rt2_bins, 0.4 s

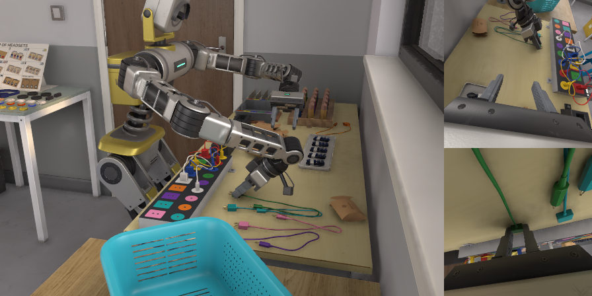R 379 -264 766, -70 7 -71, -10 -100 0, 22. L 468 7 898, 0 -74 -67, -100 0 0, 60. Base. Camera 632 -1387 1320, -25 91 -34, 97 26 0

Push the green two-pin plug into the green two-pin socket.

0 134 124 186 126 100 157 255 128 128 128 128 128 128 92 128 128 128
